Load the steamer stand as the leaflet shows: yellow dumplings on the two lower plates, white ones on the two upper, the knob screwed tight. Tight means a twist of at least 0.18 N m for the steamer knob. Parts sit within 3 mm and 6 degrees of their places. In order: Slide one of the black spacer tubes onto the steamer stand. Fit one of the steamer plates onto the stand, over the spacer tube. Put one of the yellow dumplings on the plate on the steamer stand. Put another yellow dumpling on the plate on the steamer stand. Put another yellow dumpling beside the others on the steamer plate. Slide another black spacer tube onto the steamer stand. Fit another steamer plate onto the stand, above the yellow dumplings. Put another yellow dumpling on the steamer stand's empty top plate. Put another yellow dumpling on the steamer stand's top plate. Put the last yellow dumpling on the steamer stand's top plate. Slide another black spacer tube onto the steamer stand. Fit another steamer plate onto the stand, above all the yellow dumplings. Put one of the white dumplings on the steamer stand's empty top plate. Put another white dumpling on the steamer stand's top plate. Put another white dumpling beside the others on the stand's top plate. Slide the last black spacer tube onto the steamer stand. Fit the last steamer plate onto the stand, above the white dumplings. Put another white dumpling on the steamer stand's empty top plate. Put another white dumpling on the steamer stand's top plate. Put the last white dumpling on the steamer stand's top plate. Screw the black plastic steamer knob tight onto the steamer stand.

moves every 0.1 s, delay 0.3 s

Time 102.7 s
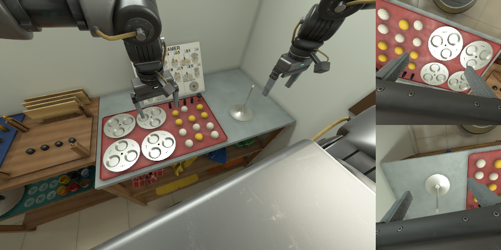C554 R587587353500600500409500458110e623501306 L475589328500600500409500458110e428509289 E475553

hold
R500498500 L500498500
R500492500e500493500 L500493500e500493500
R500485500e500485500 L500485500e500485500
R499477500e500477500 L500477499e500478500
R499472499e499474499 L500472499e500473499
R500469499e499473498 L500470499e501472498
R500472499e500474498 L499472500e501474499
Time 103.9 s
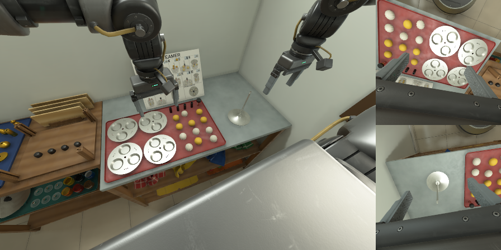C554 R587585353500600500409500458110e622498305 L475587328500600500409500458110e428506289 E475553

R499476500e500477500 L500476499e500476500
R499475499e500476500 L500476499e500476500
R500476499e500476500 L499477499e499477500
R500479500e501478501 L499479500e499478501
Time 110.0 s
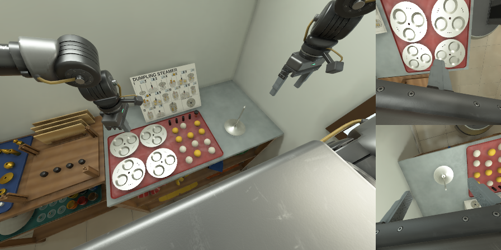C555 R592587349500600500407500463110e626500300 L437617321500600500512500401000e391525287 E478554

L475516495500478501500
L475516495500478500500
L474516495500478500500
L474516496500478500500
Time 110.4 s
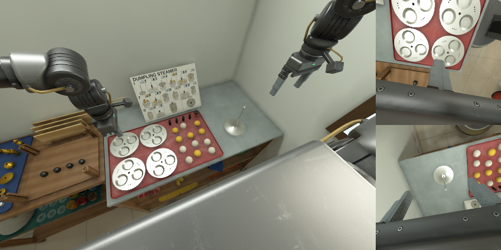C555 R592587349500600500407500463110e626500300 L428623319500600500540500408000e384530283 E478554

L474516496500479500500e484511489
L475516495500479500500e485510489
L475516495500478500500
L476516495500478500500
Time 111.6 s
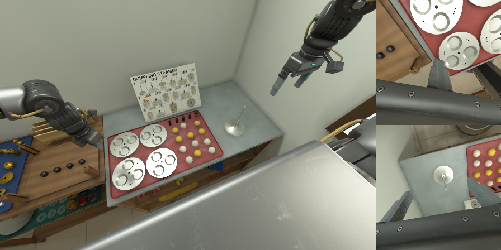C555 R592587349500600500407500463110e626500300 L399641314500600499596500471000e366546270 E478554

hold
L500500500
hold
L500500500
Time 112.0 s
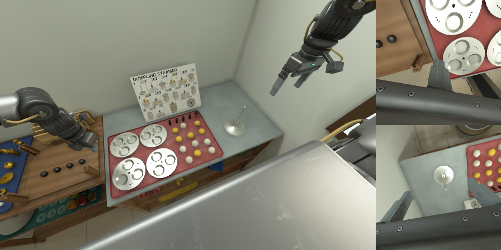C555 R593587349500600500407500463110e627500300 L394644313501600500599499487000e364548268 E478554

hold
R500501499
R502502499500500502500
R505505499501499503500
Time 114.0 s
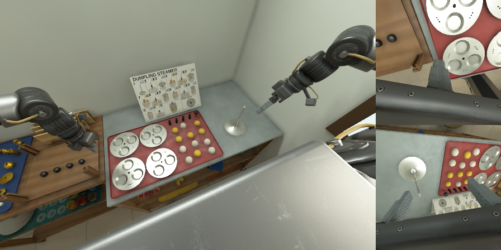C555 R578616351456590502435470430110e643552301 L394644313500600500599500486000e364548268 E478554

R417507506513469509500e457532549
R416502504515468507500e451522551
R417499500517466504500e446510551
R419498497519465501500e439502551
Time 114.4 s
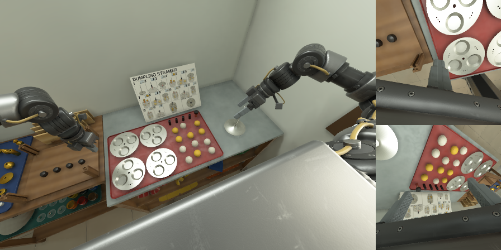C555 R550623354444583495469474409110e630569318 L394644313500600500599500486000e364548268 E478554

R424498494521465498500e434491549
R430501492522464496500e431482545
R439502493523464493500e431471539
R450504495524465490500e432465532
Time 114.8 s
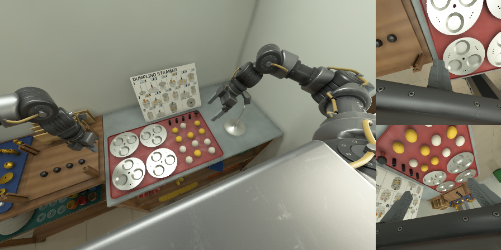C555 R515623354446583488520499402110e608571337 L394644313500600500599500486000e364548268 E478554

R460503499525467488500e435461524
R469502504525469487500e438456518
R478500509525471486500e440453510
R485497515525473485500e446453505
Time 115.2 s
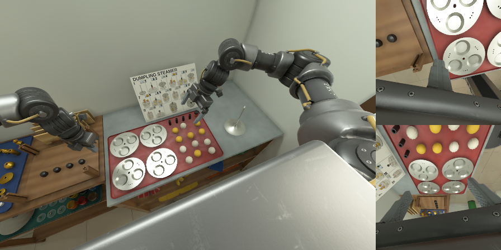C555 R497624352459591491558519421110e582558350 L394644313500600500599500486000e364548268 E478554

R490493519524475484500e448452499
R494490522523478485500e454455495
R497488524522480485500e457457491
R500484525520483486500e464461489
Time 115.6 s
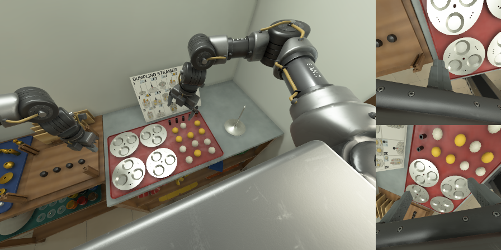C555 R488624356476597510587525457110e561541352 L394645313500600500599500486000e364548268 E478554

R502483525518486486500e468466488
R503482523516488488500e473472488
R502484520514490489500e478477489
R502485517511492491500e483480490
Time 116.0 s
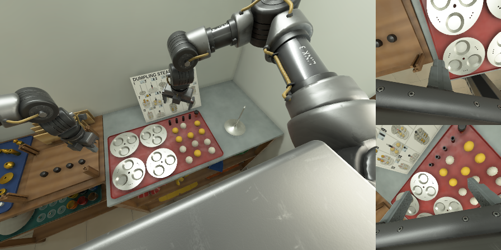C555 R487619365490594532598515487110e547526348 L394644313500600500599500486000e364548268 E478554

R502488513508494494500e487486492
R502492508505497496500e492490495
R502497504503499498500
hold
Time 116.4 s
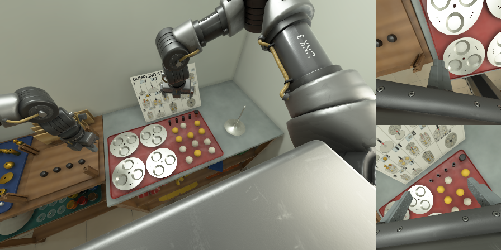C555 R488612373497588548600502502110e540518345 L394644313500600500599500486000e364548268 E478554

R500499500
hold
hold
hold
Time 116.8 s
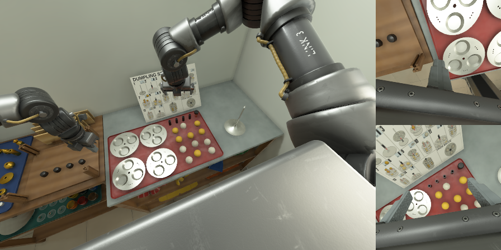C555 R488611374499587550600500503110e539517344 L394645313500600500599500486000e364548268 E478554

R499502500500500500460
R496511501502500500460
R492523502504500500460
R488538503506500500460
R484547505507500500460
R482552505508499500464
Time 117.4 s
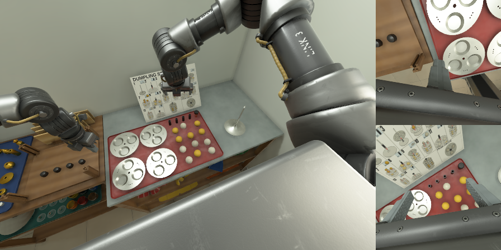C555 R487615374498585552600500503083e536520345 L394644313500600500599500486000e364548268 E478554

R482553505509499501500e472553501
R483552505509500501500e474557499
R483553505509500501500e479561497
R482553505509500501500e482563494
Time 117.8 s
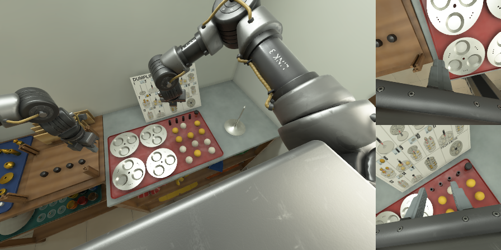C555 R481634376498580560600500504033e526536345 L394645313500600500599500486000e364548268 E478554

R482553505508500501500e487565491
R483553504508500500500e490565488
R487550504507500500500e493558486
R492543502505499500500e495544487
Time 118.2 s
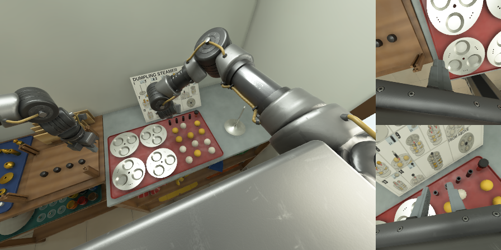C555 R474654378498573568600500503033e518560343 L394645313500600500599500486000e364548268 E478554

R496531501503499501500e499530491
R498517500e501518495
hold
hold
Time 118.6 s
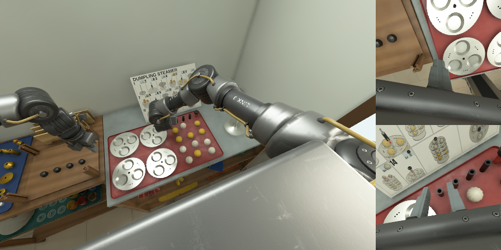C555 R470670379498568573600499503033e516578338 L394645313500600500599500486000e364548268 E478554

hold
R500508504
R499517508e501514495
R500523509e504521494
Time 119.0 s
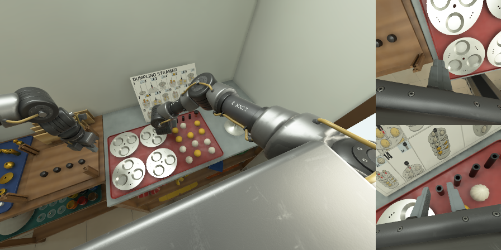C555 R470672379497568573600500504033e516580338 L394644313500600500599500486000e364548268 E478554

R500521509
R501514506
hold
hold
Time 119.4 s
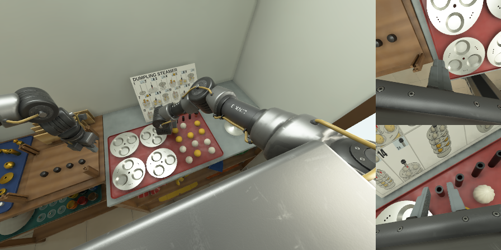C555 R470678382497568573600500504033e517586336 L394645313500600500599500486000e364548268 E478554

hold
hold
R500500500500500500476
hold
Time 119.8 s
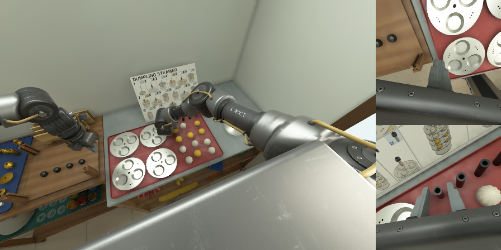C555 R470681383497568573600500504033e517587336 L394644313500600500599500486000e364548268 E478554

hold
hold
hold
hold
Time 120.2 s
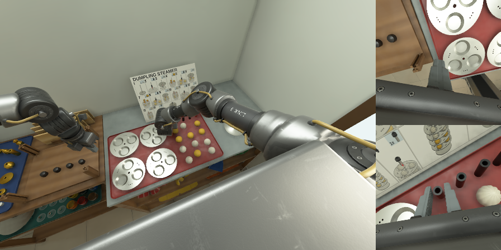C555 R470681383497568573600500504016e517587336 L394644313500600500599500486000e364548268 E478554

R500494500
R500485500
R502471500
R505458500
R512456500
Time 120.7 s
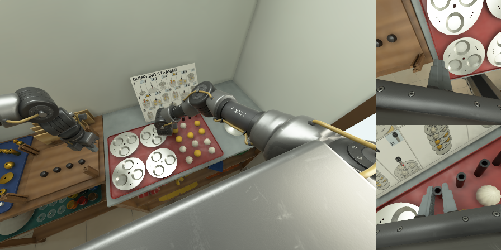C555 R470678383497568573600500504016e517585336 L394644313500600500599500486000e364548268 E478554

R519465500
R520481499
R512492500
hold
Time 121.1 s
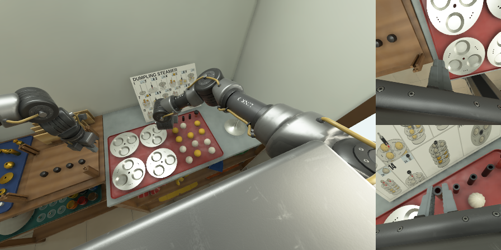C555 R475663383497568573600500504016e524576343 L394644313500600500599500486000e364548268 E478554

hold
hold
R510493499
R523487499500499500500e520487510
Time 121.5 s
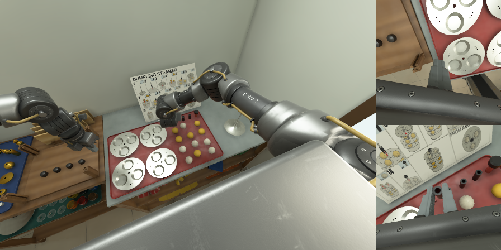C555 R476662383497568573600500504016e526574344 L394644313500600500599500486000e364548268 E478554

R540480499e535480516
R552479498500499500500e545479516
R559477498500499500500e553478515
R561476497500499500500
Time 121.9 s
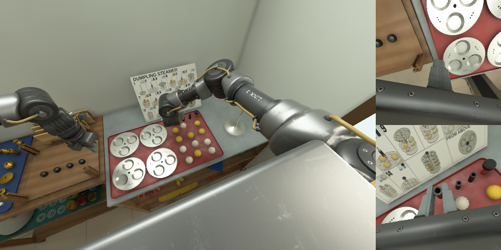C555 R483658382496568573600500505016e533570347 L394645313500600500599499486000e364548268 E478554

R561477497500498500500
R560476497
R561477498500499499500
R560476498500499499500e567477494
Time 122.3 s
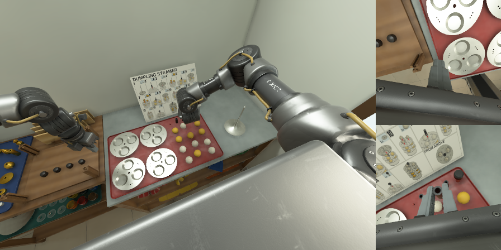C555 R508648381494568573600501507016e554562352 L394644313500600500599499486000e364548268 E478554

R561477498500499500500e575476487
R560476497500498500500e583479477
R560477496e592492467
R559476497500498500500e596501453
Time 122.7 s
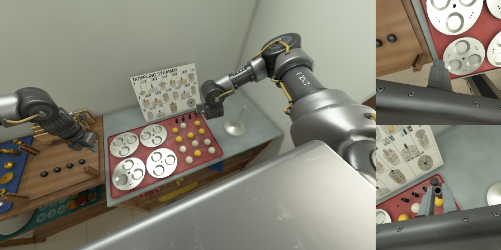C555 R531639380494568573600500509016e580553350 L394645313500600500599499486000e364548268 E478554

R560476498
R560477498500498501500
R561484497
R560492497
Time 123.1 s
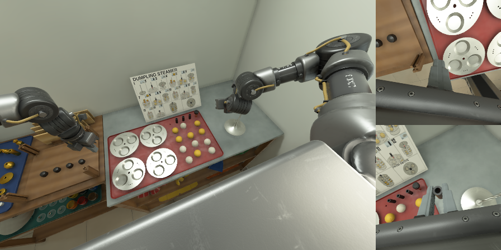C555 R551631379493568573599500510016e614552335 L394644313500600500599500486000e364548268 E478554

R551500497501499500500
R538504498
R521504499
hold
